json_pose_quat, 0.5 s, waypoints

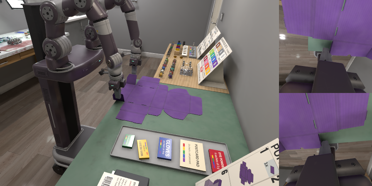R 354 -138 55, 1 17 -99, -1 -99 -17, 0. L 358 151 55, 0 -17 -99, -1 -99 17, 0. Base. Camera 662 -918 574, -20 84 -51, 96 26 5
{"right": {"position": [0.354, -0.138, 0.055], "rotation": [0.084, -0.996, 0.007, -0.006], "gripper": 0.000}, "left": {"position": [0.358, 0.151, 0.055], "rotation": [0.083, 0.997, -0.006, -0.001], "gripper": 0.000}, "base": [0.000, 0.000, 0.000]}

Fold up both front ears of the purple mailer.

{"right": {"position": [0.356, -0.078, 0.044], "rotation": [0.087, -0.996, 0.007, -0.006]}, "left": {"position": [0.356, 0.093, 0.044], "rotation": [0.086, 0.996, -0.006, -0.001]}}
